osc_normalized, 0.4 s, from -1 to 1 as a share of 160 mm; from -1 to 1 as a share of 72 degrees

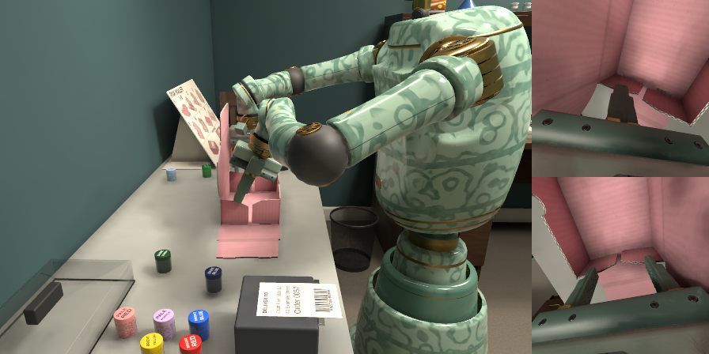R 486 -100 859, -2 0 -100, 100 4 -2, 74. L 500 105 856, 43 2 -90, -90 -5 -43, 0. Base. Camera 396 953 1207, 5 -94 -33, -100 -4 -1

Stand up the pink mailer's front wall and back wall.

[0.006, 0.002, -0.008, 0.000, 0.004, 0.001, -0.13, -0.042, -0.004, 0.081, -0.006, 0.000, 0.010, 0.38, 0.000, 0.000, 0.000]
